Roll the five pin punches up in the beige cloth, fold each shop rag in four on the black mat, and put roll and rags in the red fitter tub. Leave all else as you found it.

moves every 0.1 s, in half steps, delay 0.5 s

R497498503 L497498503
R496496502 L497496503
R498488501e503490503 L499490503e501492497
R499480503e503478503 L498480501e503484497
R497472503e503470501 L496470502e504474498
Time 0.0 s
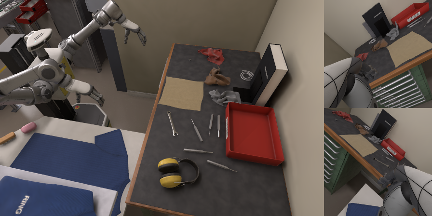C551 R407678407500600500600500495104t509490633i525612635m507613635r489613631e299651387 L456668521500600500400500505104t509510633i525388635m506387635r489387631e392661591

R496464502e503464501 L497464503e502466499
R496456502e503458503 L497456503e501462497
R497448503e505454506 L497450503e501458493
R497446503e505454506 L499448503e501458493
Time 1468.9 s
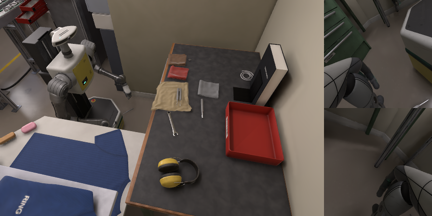C551 R395889456506600503549500413008t517533622i518568624m507547579r489543571e294817474 L401896604497600498444500583007t517466622i518432624m507453580r489456571e315805636

R500532500e498542501 L500530500e496540502
R500524500e500534500 L498524501e496532502
R500518500e500522500 L500518500e498522501
R500512500e502512499 L500510500e502512499
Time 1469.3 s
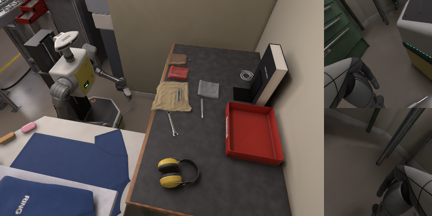C551 R395898456506600503548500413008t517533622i518568624m507547579r489543571e294826474 L401906604497600498444500583007t517466622i518432624m507453580r489456571e315814636

Le502506499
hold
hold
R500504500 L500506500
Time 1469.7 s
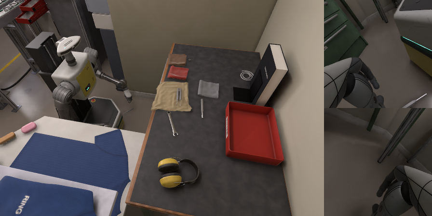C551 R394904456506600503548500413008t517533622i518568624m507547579r489543571e293833474 L401912604497600498443500582007t517466622i518432624m507453580r489456571e314821636

R500518500e500518500 L500518500e502518499
R500534500e500536500 L499532498e500536500
R498546501e500546500 L499544498e500544500
R500548500e503544501 L500548500e502544499
R500546500e503542501 L500546500e502544499
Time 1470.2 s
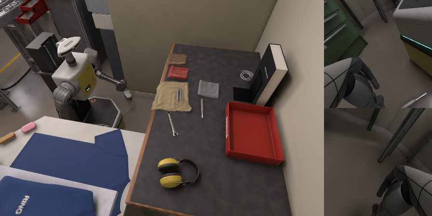C551 R395904456506600503548500413008t517533622i518568624m507547579r489543571e294834474 L401912604497600498443500583007t517466622i518432624m507453580r489456571e314822636

R500534500e500542500 L500534500e498540501
R499518498e497528499 L500518500e496526502
Le498510501
hold
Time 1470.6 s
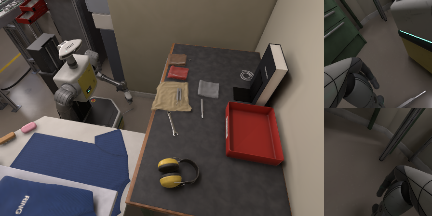C551 R394913456506600503549500413008t517533622i518568624m507547579r489543571e294842474 L401920603497600498444500583007t517466622i518432624m507453580r489456571e315831636

hold
L500500500
Rt500499500i500501500
R495502494500502500500t500498500i500503500 L498500501t500503500i500497500
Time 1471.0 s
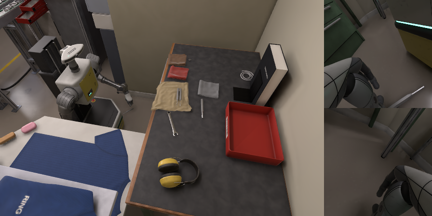C551 R395919456506600503548500413008t517533622i518568624m507547579r489543571e293848474 L401926603497600498444500583007t517466622i518432624m507453580r489456571e314836636

R491502484500506500500e499498483 L498502501
R487502471500512500500e498498466 L499506498
R483502457501514502500i499500500e497496455 L499508498
R475504445501518502500e494494463 L497508499
R470506435499522503500e493494479 L497510499
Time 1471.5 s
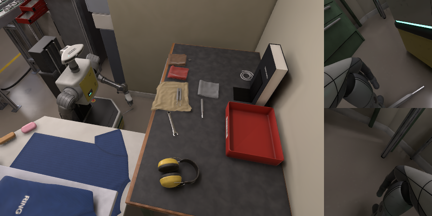C551 R394919455506600503548500412009t517533622i518569624m507547580r489543571e293848474 L401926604497600498443500583007t517466622i518432624m507453580r489456571e314836636

R468506429498524501500e493496490 L499512498
R467506427500526500500e494498492 L499514498
R468506429501526502500e496498491 L497512497
R468506429499526503500e499498489 L497512497
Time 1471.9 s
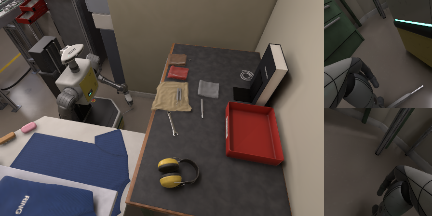C551 R390919447506600503538500408011t517532622i518570624m507547580r489543571e292847466 L400928603497600498444500583011t517468622i518429624m507453580r489456571e314837636

R464506431498524501500e499498489 L497512499
R462508432498524501500e497498488 L497512499
R458510433498524501500 L497512497
R456512437499526503500 L498514496
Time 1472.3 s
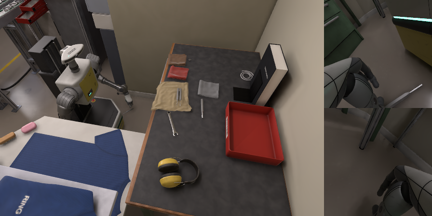C551 R383921431506600502520501402011t517531622i518570624m507547580r489543571e291847463 L400931603497600498443500582011t517468622i518429624m507453580r489456571e315837635

R451512441499526503500 L499514498
R447514443498524501500 L497512499
R444516444498524501500e492494488 L496512500
R445516446498524501500 L497512499500498500500
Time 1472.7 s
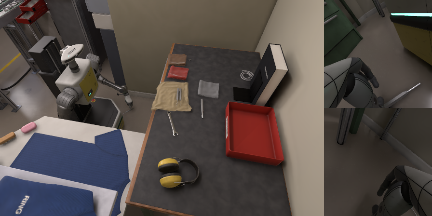C551 R375923416506600501502501400011t517531622i518570624m507547580r489543571e290846461 L399934603497600498443500582011t517468622i518429624m507453580r489456571e316838634

R445516446501524502500 L499512498
R444516449501524502500 L497514499
R445516446498524501500 L497514499
R445516446498524501500 L499512498
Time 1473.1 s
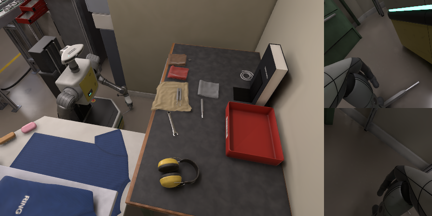C551 R362927402505600499481500402011t517531622i518570624m507547580r489543571e289845460 L399937602497600498443500582011t517468622i518429624m507453580r489456571e317839634

R445516448499526503500e506498480 L499512498
R446516450499526503500 L499512498
R450522453501524502500 L498512501
R454528457500518500500 L498514501
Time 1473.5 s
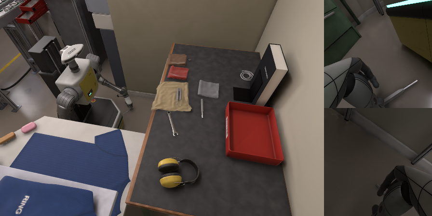C551 R351930391504600499465500406011t517531622i518570624m507547580r489543571e289845458 L398940602497600498443500582011t517468622i518429624m507453580r489456571e318839633

R464534464498510501500 L498512501
R476540476 L499510498
R487538486 L499508498
R493530494 L500504500
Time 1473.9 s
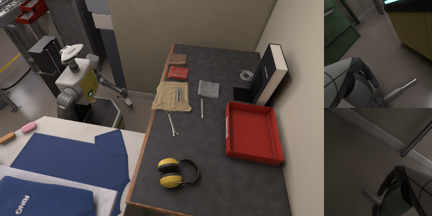C551 R340934380503600499448501414011t517531622i518570624m507547580r489543571e291845453 L398943602497600498443500582011t517468622i518429624m507453580r489456571e319840632

R497516497 L500502500
hold
hold
hold
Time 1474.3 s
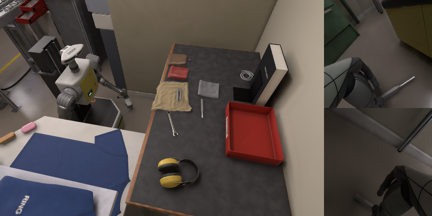C551 R334943375503600498445500417011t517531622i518570624m507547580r489543571e295845450 L398945602497600498443500582011t517468622i518429624m507453580r489456571e320841632

R500504500500502500500 L500502500
R500508500 L500506500500498500500
R501512502500504500500 L500512500500496500500
R501514502500506500500 L498514501500494500500
R500516500 L500516500500494500500
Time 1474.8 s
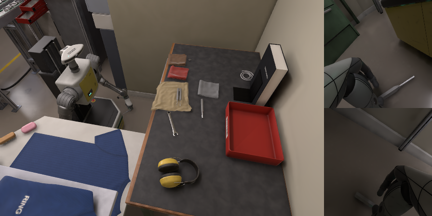C551 R333945374503600498445500417011t517531622i518570624m507547580r489543571e296845450 L398946602497600498443500582011t517468622i518429624m507453580r489456571e320841632

R498516501500504500500 L500516500500496500500
R498512501500504500500 L500512500500496500500
R500508500500504500500 L498508501
R498504501
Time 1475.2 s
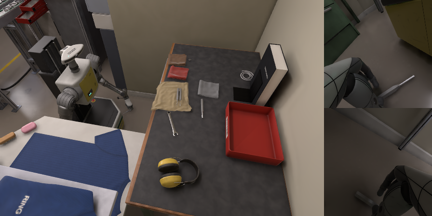C551 R333947374503600498443500418011t517531622i518570624m507547580r489543571e299846449 L398948602497600498441500581011t517468622i518429624m507453580r489456571e321842630

hold
R500500500
hold
L500500500
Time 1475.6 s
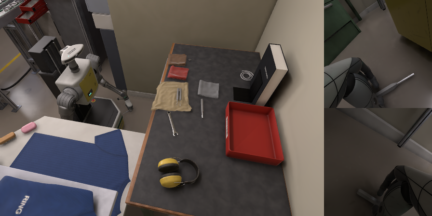C551 R333951374502600498440500420011t517531622i518570624m507547580r489543571e302847449 L398951602497600498438500579011t517468622i518429624m507453580r489456571e322842629

hold
hold
R500500500
hold
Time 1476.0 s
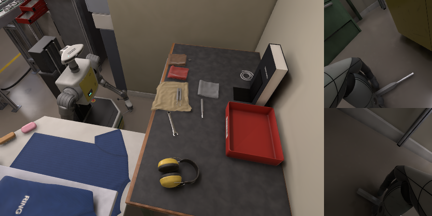C551 R333951374502600498440500420011t517531622i518570624m507547580r489543571e303847449 L398951602497600498438500579011t517468622i518429624m507453580r489456571e322842629

L500500500
hold
hold
R500500500 L500500500
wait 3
Rt501503500i501496500 Lt501496500i500504500
Rt501505500i501495500 Lt501495500i500506500
Ri501495500 Lt501495500
Rt501505500i500495500 Lt501495500i501506500
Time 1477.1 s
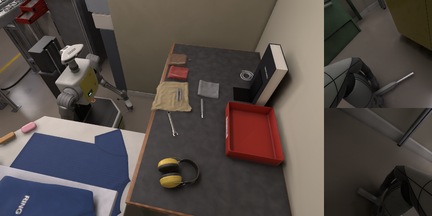C551 R333951374502600498440500420011t517531622i518570624m507547580r489543571e303847449 L398951602497600498438500579011t517468622i518429624m507453580r489456571e322843629

Rt501505500i500495500 Lt501495500i501506500
Rt501505500i500495500 Lt501495500i501506500
Rt500502500i500499500 Lt501495500i500501499
Rt500502499i501497498r500500499 Lt500497499i500504498r500500499
Rt500505498i501495497m500500497r500500497 Lt501495497i501506496m500500497r500500497
Rt500505498 Lt500496498
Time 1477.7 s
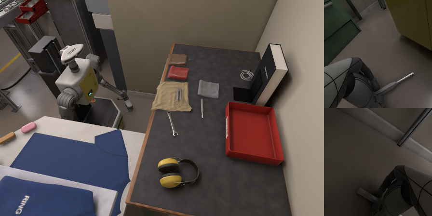C551 R333951374502600498440500420002t517537622i519564624m507547580r489543571e303847449 L398951602497600498438500579001t518462622i519436624m507453580r489456571e322843629

R500500500t500505498m500500496r500500497 Lt500494498i501507498m500500496r500500497
Rm500500497r500500497 Li501506498m500500497r500500497
Rm500500497r500500497 Lm500500497r500500497
Rm500500497r500500497 Lt501494498m500500497r500500497
Rm500500497r500501497
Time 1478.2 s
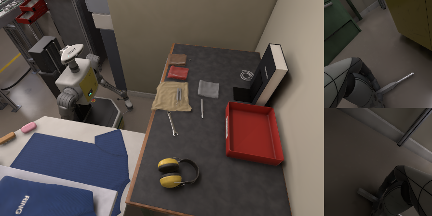C551 R333951374502600498440500420000t518539622i519562623m507547578r489543569e303847449 L398951602497600498438500579000t518460623i519438624m507453579r489456570e322843629

Lm500500497r500499497
Rm500501498r500501498
Lm500500497
Rm500501498r500501499 Lm500499498r500499499
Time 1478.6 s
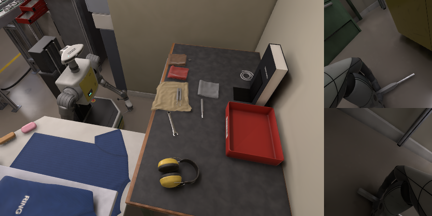C551 R333951374502600498440500420000t518539622i519562623m507547574r489543566e303847449 L398951602497600498438500579000t518460623i519439624m507453575r489456566e322842629

Rt500503499i500498499m500500499 Lt500497499i500503499m500500499
Rt500500499i500499500m500499501r500500501 Lt500499500i500501500m500500501r500500501
Rt500499500i500501500 Lt500501500i500499500r500501501
Rt500499500 Lt500501500
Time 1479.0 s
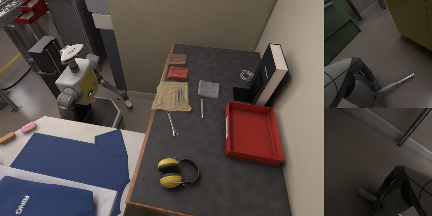C551 R333951374502600498440500420000t518539622i519562623m507548571r489544563e303847449 L398951602497600498438500579000t518460623i519439624m507453571r489455563e322842629

Rt500499500i500502500 L500502500t500501500i500499500m500500501
Rt500498500 Lt500502500i500498500
Rt499495500i499505500 Lt499505500i499495500
Lt499507499i499493499m500500504r500501504
Rm500500502r500499502 Lt499505499m500500506r500501506
Rm500500505r500499505 Lt500501500i500498500m500500506r500501506
Rm499500507r500499506 Lt500499500m500500505r500500504
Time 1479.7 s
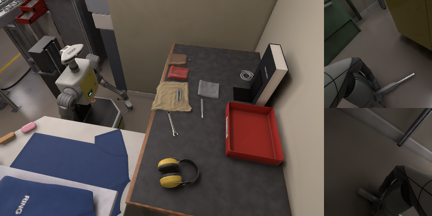C551 R333951374502600498440500420002t518537622i519564623m507547571r489545563e303847449 L398951602497600498438500579001t517462623i519437624m507453572r489455563e322843629

Rr500500505 Li500501500
Rr500500503 Lr500500502
Rm500501502r500500502
hold
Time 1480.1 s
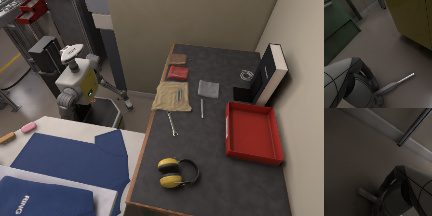C551 R333952374502600498440500420008t517533622i518568623m507547573r489544565e303847449 L398951602497600498438500579010t517468622i518430623m507453577r489457569e322843629

R500500500
Rm500500501
R500500500 L500502500500498500500
R500500500 L500504500
R500502500
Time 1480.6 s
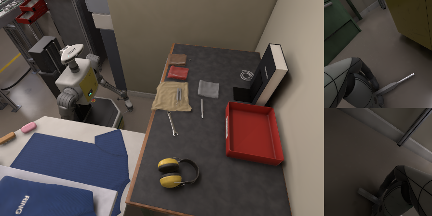C551 R333952374502600498440500420009t517533622i518568623m507547579r489543571e303847449 L398951602497600498438500579009t517467622i518431624m507453580r489457571e322843629

L499502498
hold
Ri500500501
hold
hold
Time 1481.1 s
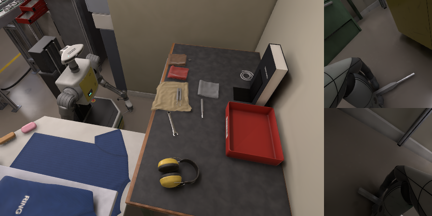C551 R333952374502600498440500420008t517533622i518568623m507547580r489543571e304847449 L398952602497600498438500578008t517467622i518432623m507453580r489457571e322843628

Li499500501
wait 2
Rt500503500i500497500 Lt500496500i500502501
Rt501504500i501495500 Lt501495500i501505500
Lt501495500
Rt501504500i501495500 Lt500499500i501505500
Rt501504500i500495500 Lt500501500i500505500
Rt500499500 Lt500499500i500501500
Rt500501499i500498499 Lt500495498i500503498m500500499r500500498
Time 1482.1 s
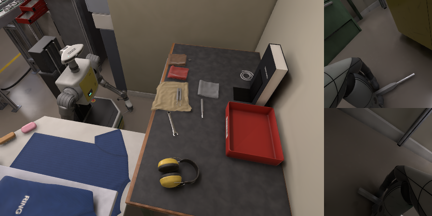C551 R333952374502600498439500420006t517535622i518567624m507547580r489543571e303847449 L398952601497600498438500578005t517465622i518433624m507453580r489457571e322843628

Rt500504498i501496497m500500497r500500497 Lt501493498i501504498m500500496r500500497
Lr500500497
Rt500505499m500500496r500500497 Lt500495499m500500496r500500497
Rt500504499i500497499m500500497r500500497 Lt500496499m500500497r500500497
Rt500504499m500500497r500500497 Lt500496499m500500497r500500497
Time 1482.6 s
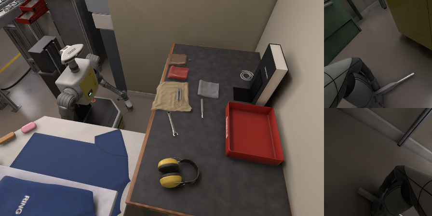C551 R333952374502600498440500420002t517537622i519563624m507547580r489543571e303847449 L398952601497600498438500578001t518462622i519437623m507453579r489457571e322843628

Rt500504499i500496499m500500497r500500497 Lt500496499m500500497r500499497
Rt500504499m500500497r500501497
Lt500496499m500500497r500499497
Rt500504499m500500497r500501498
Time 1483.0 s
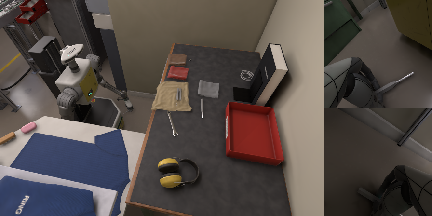C551 R333952374502600498440500420001t518538622i519563623m507547576r489544568e304847449 L398952602497600498438500578000t518461622i519437623m507453575r489457567e322843628

hold
R500498500t500504499m500501498r500501498 L500500500t500496499m500499499r500499499
R500496500 L500496500
R500492500 L500492500
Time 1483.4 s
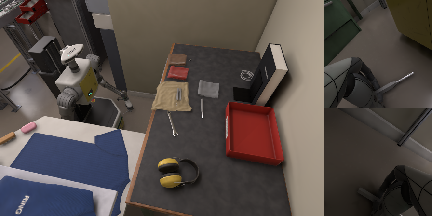C551 R333952374502600498440500420001t518538622i519563623m507547572r489544564e304847449 L398952602497600498438500578000t518461622i519437623m507453571r489456563e322843628

R500488500 L500488500
R500484500t500504499 L501486502t500496499i500504499
R500484500t500504499i501496499 L501484502t500496499
R500484500t500504499 L500484500t500495498
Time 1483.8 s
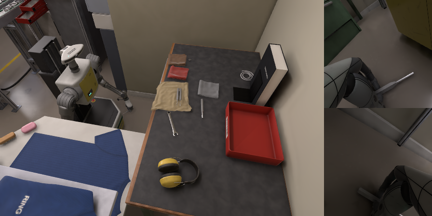C551 R333951374502600498440500420000t518539622i519562623m507548570r489545562e303847449 L398951601497600498438500578000t518461622i519437623m507452569r489455562e322843628

R500484500t500504499 L502484499t500495498i501505498
R500484500t500505499 L500484500
R500484500 L500484500
R499484498 L500486500
